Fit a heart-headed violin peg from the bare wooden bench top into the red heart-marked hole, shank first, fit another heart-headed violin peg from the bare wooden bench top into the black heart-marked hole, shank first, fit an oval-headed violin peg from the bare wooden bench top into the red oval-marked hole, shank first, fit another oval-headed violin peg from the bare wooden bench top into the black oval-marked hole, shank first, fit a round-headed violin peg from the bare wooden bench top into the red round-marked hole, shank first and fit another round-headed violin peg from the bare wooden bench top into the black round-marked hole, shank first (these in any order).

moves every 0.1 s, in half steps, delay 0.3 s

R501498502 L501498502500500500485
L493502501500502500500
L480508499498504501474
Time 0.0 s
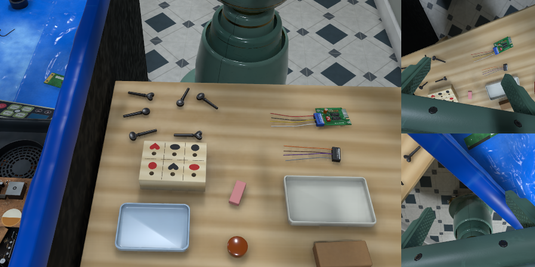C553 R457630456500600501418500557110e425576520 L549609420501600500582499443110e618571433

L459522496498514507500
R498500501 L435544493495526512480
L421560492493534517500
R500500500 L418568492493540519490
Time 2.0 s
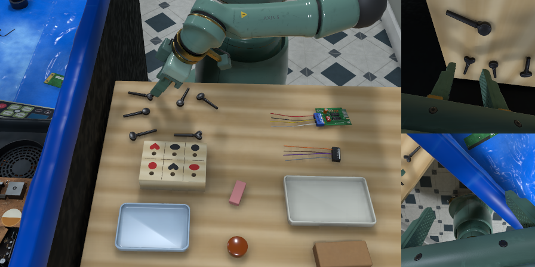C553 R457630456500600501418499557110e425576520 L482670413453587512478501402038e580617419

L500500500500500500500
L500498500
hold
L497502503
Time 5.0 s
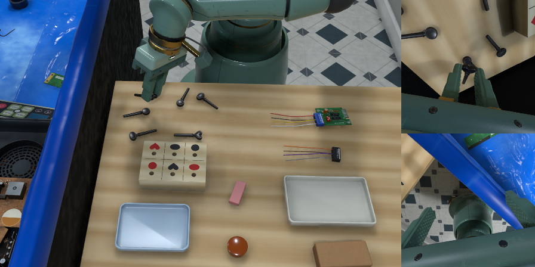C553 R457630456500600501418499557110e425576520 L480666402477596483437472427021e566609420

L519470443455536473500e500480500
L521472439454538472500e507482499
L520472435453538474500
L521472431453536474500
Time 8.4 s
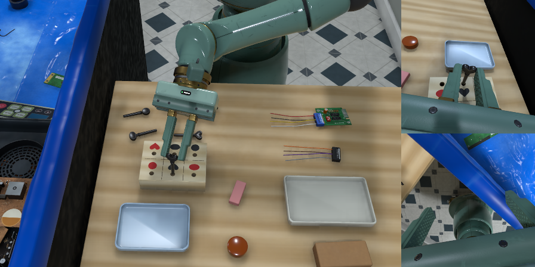C553 R457630456500600501418500557110e425576520 L493658357478550416403501525021e572607418

L501504502
L501506502
L500506500
L500508500
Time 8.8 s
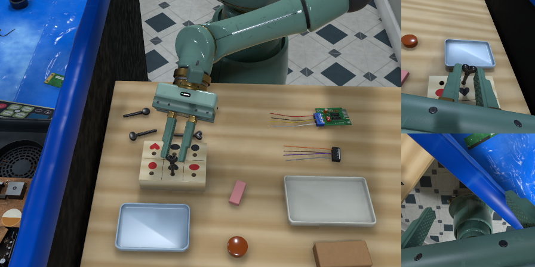C553 R457630456500600501418500557110e425576520 L493659357478550416403500525021e572607418

L501510502
L501510502e494498500
L501510502
L501510502
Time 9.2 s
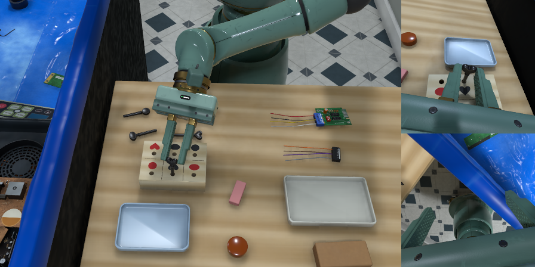C553 R457630456500600501418500557110e425576520 L493661357478550416403500525021e572608419

L501508502
L500508500
L498508501
L500508503
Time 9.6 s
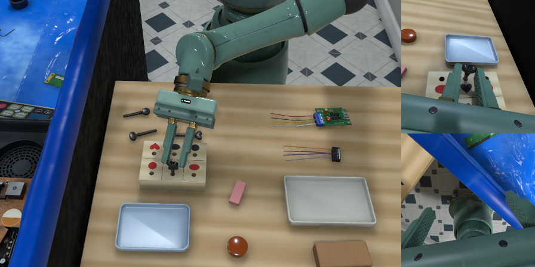C553 R457630456500600501418500557110e425576520 L493663357478550416403500525021e571609419

L501504502
L501502502
L501502502
hold
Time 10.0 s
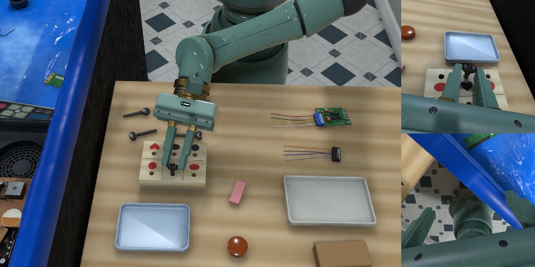C553 R457630456500600501418500557110e425576520 L493665357478550416403500525021e571610419

hold
L500500500500500500510
L500500500500500500508
hold
hold
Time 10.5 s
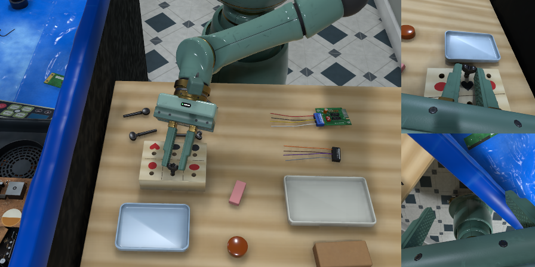C553 R457630456500600501418500557110e425576520 L493666357478550416403500525021e571610419

hold
hold
hold
hold
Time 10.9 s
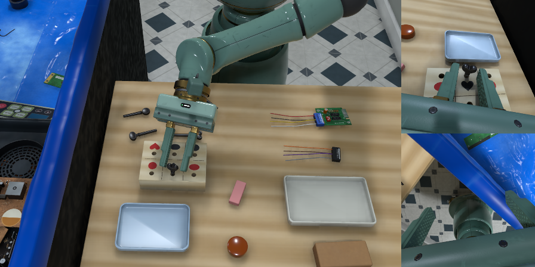C553 R457630456500600501418500557110e425576520 L493666357478550416403501525029e570610419

L501496502
hold
hold
L498498501
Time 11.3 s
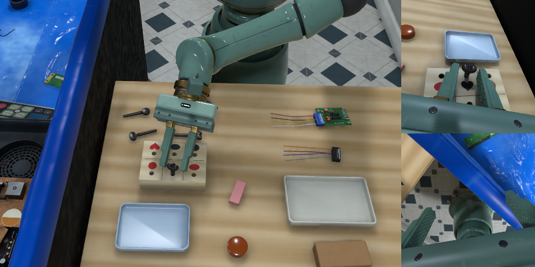C553 R457630456500600501418500557110e425576520 L493666357478550416403501525029e571610419

hold
hold
L504490507506500498500
L503482516512500495500
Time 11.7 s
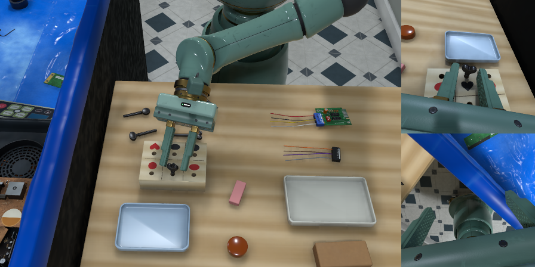C553 R457630456500600501418500557110e425576520 L493665357478550416403500525029e571610419

L503480527526502490500
L503484537541506486500
L503490546549506483500
L503496548551506482503
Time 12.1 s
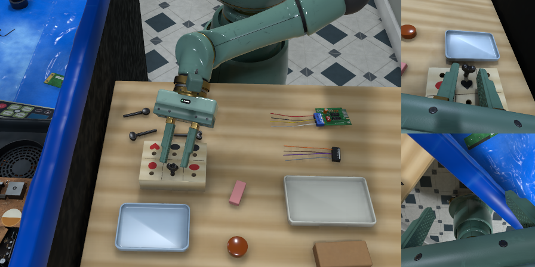C553 R457630456500600501418500557110e425576520 L494664358479554419403501525029e571608419

L501502555554506482500
L500506561555506481500
L500510569557506479500
L502514578559508480500
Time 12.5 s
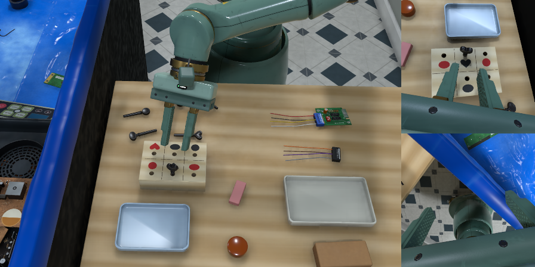C553 R457630456500600501418499557110e425576520 L494662367485580442405504530032e571601418

L502516584559508480500
L501520589559506480503
L501524592555506481500
L501526589549506480500
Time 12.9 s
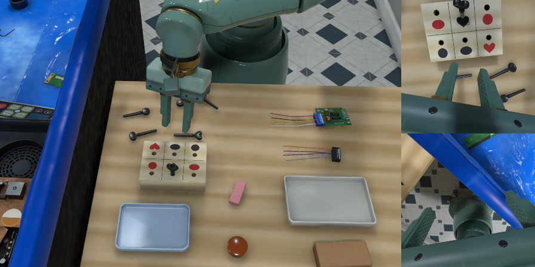C553 R457630456500600501418499557110e425576520 L494664382496598480407503536032e563601420

L501524571538504485500
L501518550522502491500e480512510
L503512527510502496500
L503506513504500499500
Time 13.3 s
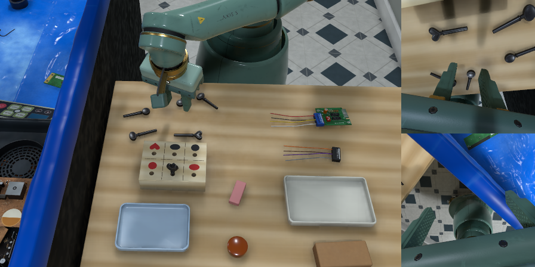C553 R457630456500600501418499557110e425576520 L494669403512596524409501542035e551607425

hold
L500500503
hold
hold
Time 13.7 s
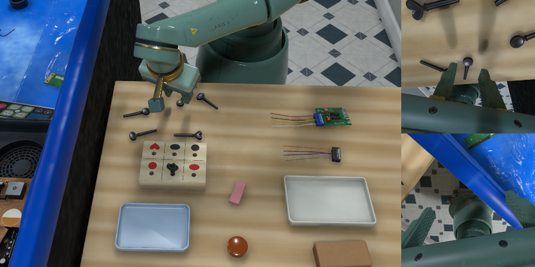C553 R457630456500600501418500557110e425576520 L495672408514594531410500543035e550608425

L504504502500502500500
L505512503
L505518503500502500500
L504518505
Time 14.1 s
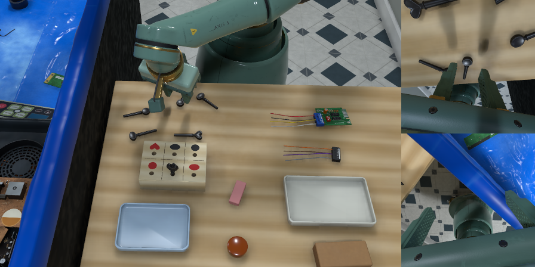C553 R457630456500600501418500557110e425576520 L495672409514594531410500543035e550608425

L504516505
L504512505
L503508503
L500506503
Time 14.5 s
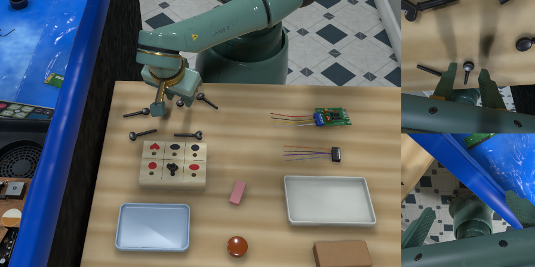C553 R457630456500600501418500557110e425576520 L496676409515594531410500544035e551610425

hold
L501500502
L501500502500500500465
hold
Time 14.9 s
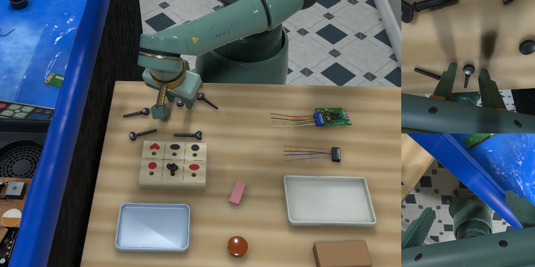C553 R457630456500600501418500557110e425576520 L496678410515594531410500544035e551611425

hold
hold
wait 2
L500488500
L499474496496500501500
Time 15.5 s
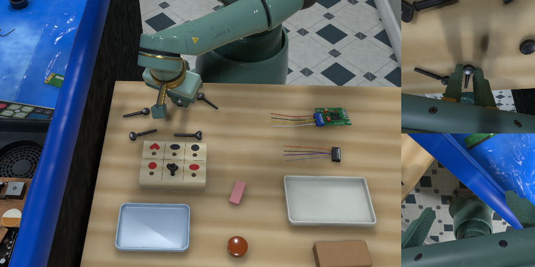C553 R457630456500600501418500557110e425576520 L496678410515594531410500544017e551611425

L496456480478498506500
L492444467460494509500
L491444457448492511500e541438486
L490450453444492512500e533446489
L489456448441492512500
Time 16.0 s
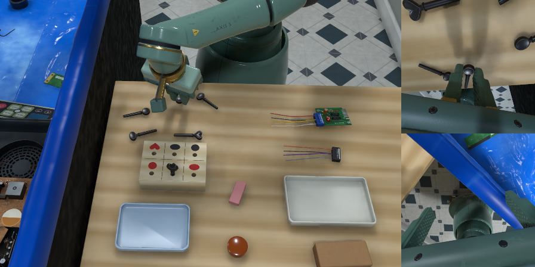C553 R457630456500600501418500557110e425576520 L495671407512597520410503543017e556604422

L486460445440490513500
L487462442440490513500
L487464440440492513500
L486468435440492513500
